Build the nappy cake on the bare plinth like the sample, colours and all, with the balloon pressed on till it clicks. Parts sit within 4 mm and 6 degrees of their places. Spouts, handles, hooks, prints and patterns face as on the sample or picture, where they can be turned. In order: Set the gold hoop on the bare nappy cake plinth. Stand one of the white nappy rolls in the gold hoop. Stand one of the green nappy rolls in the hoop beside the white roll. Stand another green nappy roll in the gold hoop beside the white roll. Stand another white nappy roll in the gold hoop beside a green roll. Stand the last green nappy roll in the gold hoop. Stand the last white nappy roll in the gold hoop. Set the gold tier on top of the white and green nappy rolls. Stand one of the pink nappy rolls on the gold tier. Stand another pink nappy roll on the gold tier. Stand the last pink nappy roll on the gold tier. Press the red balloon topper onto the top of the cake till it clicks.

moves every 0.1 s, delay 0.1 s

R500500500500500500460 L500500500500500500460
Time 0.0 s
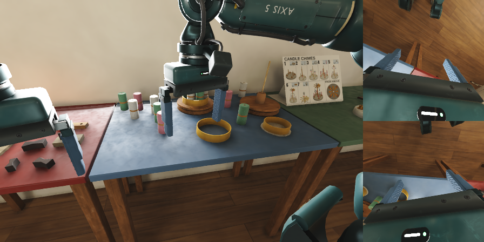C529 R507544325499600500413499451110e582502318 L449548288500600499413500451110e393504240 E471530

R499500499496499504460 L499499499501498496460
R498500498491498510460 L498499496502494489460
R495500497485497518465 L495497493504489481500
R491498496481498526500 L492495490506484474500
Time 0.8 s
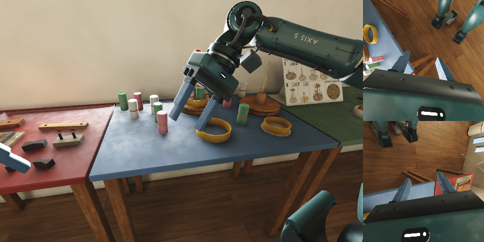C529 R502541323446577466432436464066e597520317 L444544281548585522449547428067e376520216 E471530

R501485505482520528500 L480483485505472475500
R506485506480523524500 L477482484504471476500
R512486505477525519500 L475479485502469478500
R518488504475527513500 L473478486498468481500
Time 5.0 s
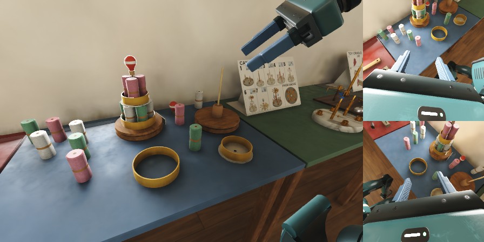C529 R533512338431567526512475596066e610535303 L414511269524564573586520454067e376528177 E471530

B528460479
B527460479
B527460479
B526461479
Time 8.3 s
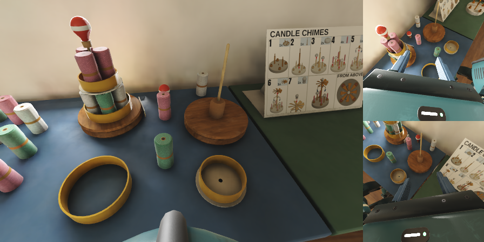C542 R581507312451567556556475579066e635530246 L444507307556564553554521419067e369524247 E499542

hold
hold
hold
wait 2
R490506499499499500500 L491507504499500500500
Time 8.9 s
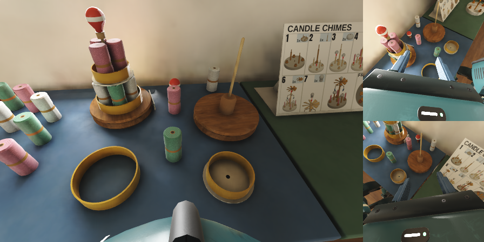C543 R584507310453567557559475577066e636530241 L447506310558564551551521417067e370523252 E501543

R478513499499497500500 L481514509
R465520499499495500500 L468522514498500500500
R457525498498494501500 L461528517497501500500
R453528497497493501500 L458530518496501499500
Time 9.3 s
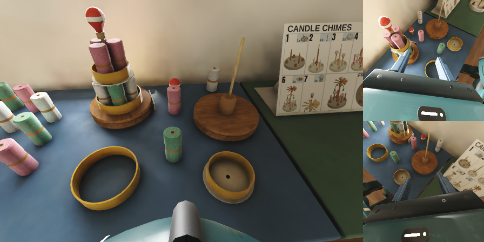C543 R573513309450568554555477580066e636530241 L437513314558565549551519416067e369528248 E501543

R452528497497493501500 L457531519496500499500
R453528497498493501500 L457531519497500500500
R453529496498494501500 L457531519497500501500
R453529496498494501500 L457530518497500500500
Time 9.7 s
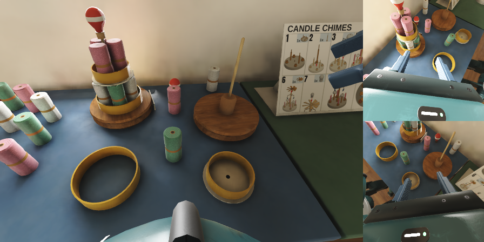C543 R552526307445569546547481586066e635529246 L419526322560566545550513415067e367535241 E501543

R453529496497493501460e493488524 L458531518497500500500
R454529496497493501500 L458531519497500500500
R454528495498493501500 L458530519497500500500
R454529494498493502500 L458530519496500500500
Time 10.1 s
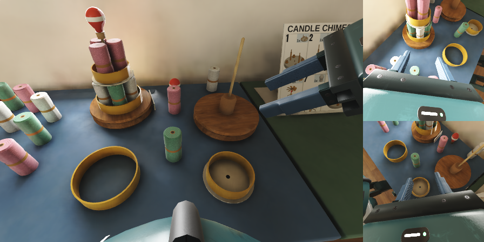C543 R532538305440571537539485591051e632525257 L400539330560568542550509414067e367536240 E501543

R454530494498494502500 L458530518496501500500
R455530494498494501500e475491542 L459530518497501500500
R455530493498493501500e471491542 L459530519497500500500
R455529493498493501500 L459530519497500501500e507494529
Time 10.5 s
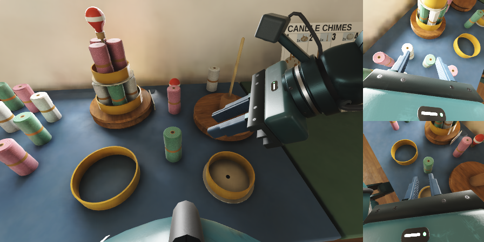C543 R512552302436571528530489595026e624521274 L382552338562569537549504413067e368535247 E501543

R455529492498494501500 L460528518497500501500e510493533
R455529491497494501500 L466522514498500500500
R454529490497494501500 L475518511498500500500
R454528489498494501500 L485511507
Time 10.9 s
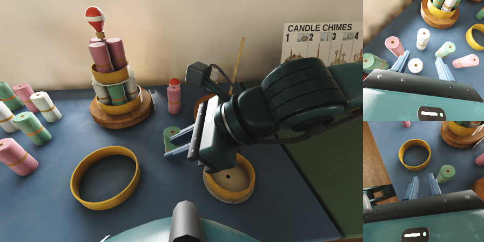C543 R493564297432571519520494598026e607520292 L366563345562571534548500412067e371533261 E501543

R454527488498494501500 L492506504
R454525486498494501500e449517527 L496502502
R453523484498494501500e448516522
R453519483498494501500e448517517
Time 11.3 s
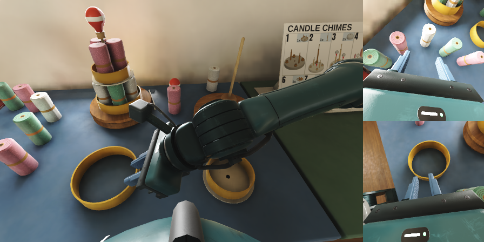C543 R473576291430571509510497599026e586527306 L363566346562571534548500412067e374533268 E501543

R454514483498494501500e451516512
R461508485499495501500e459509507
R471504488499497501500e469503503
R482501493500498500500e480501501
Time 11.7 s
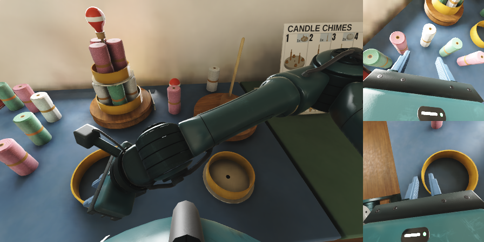C543 R455581283429570501502501600026e565533312 L363566346561571534548500412067e374533268 E501543

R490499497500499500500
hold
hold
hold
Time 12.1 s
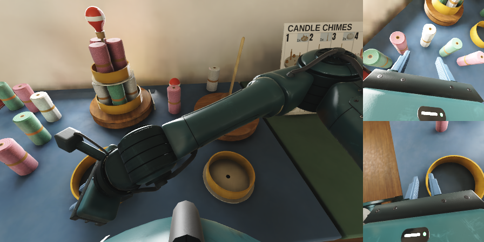C543 R451581281429570500501501600026e559533312 L363566346561571534548500413067e374533268 E501543

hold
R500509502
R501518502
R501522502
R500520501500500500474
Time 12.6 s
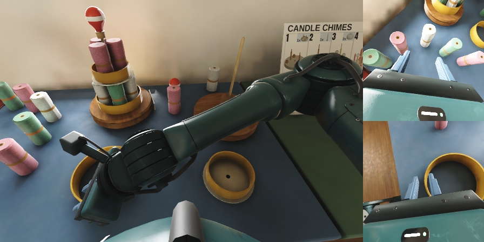C543 R451585282429570500501501600026e559536312 L363566347561571534548500412067e374533268 E501543

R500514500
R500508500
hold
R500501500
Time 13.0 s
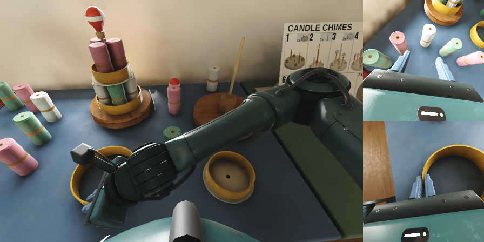C543 R451591282429570500501501600005e559541312 L363566347561571534548500412067e374533268 E501543

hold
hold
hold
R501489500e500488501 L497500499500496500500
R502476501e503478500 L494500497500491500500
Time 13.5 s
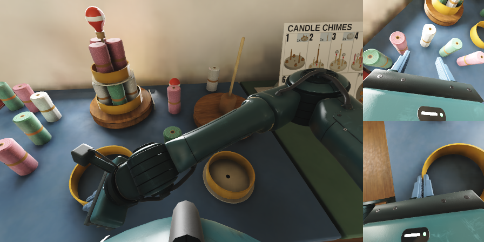C543 R451591282429570500501501600003e559541312 L363566347561571534549500413067e374533268 E501543

R507461505e512468499 L490499495500487500500
R514453509e520463496 L488499494500483500500
R521451514 L487498494500481500500
R526455517 L486499493500481499500
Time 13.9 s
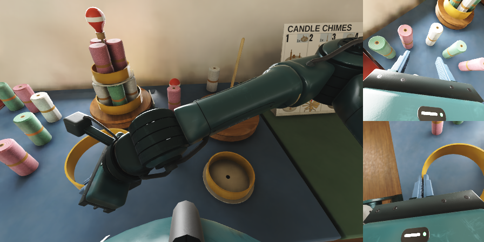C543 R456574285429570500501501600003e564529311 L359566344552571546567500425067e370534258 E501543

R530458520 L486499494501481500500
R532460522 L486499493501481500500
R533463523 L487499493500481500500
R534464524 L486500493500482500500
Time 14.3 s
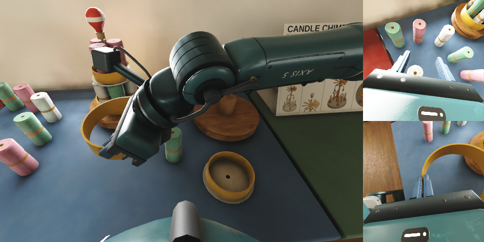C543 R469556294429570500501501600003e581520307 L353565341537571560585500447067e367537245 E501543

R535466525 L486500493500482500500
R536467526 L487499492500482500500
R536468526 L489500493500485500500
R536469527 L491500495500489500500
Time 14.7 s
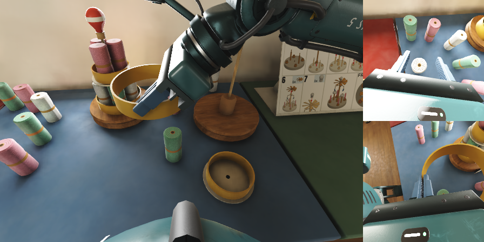C543 R484541305428570500501501600003e595520301 L347565338520571568596500472067e367539235 E501543

R536470527 L495500497500493500500
R537470528 L498500499
R538472529 L499500500500499500500
R539474529
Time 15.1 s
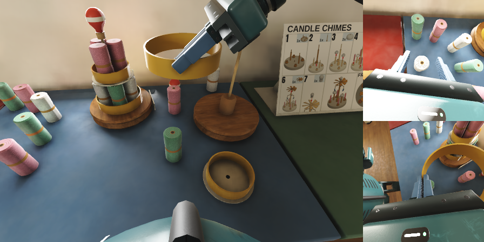C543 R500527317428570500501500600003e603521296 L345565337514571569598500480067e367540232 E501543

R540479529
R542484529
R545492529
R545499527
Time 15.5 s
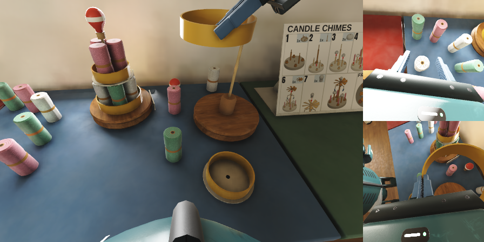C543 R518518330428569500501500600003e608521292 L345565337514571569598500481067e367540232 E501543

R538503522
R528504516e505501496
R517504509e504499496
R509503505
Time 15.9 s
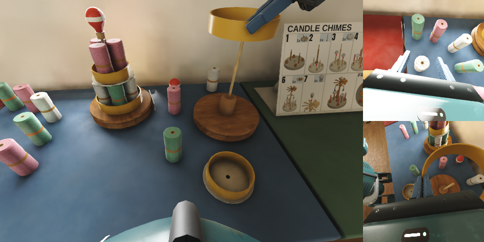C543 R533519339428569500501500600003e611523290 L345565337514571569598500480067e367540232 E501543

R504501502
R501500501
hold
hold
hold
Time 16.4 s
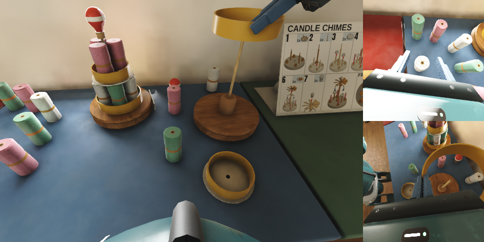C543 R534520340428570501501500600003e612523289 L345565337514571569598500480067e367540232 E501543

R500505501499501500500 L501509500500500499500
R501510502 L502518500
R501516502 L501521500
R501522500 L501519499500500500475
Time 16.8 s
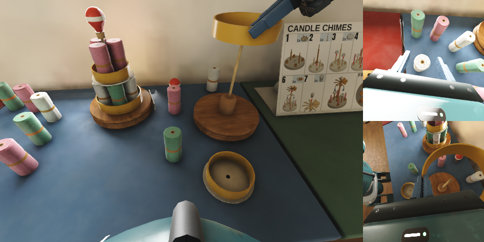C543 R534523341428570501502501600003e612524289 L346570337515571569598499480067e367540231 E501543

R501532500 L500514499
R500540500 L500508500
R500544500 L500503501
R500545499
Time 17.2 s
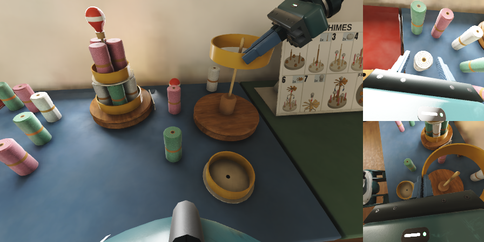C543 R534537341428570501502501600003e616531287 L346575337515571569598499480067e367540230 E501543

R500545499
R500544500
R500544500e506515492
R500543500e505513493 Le501502500
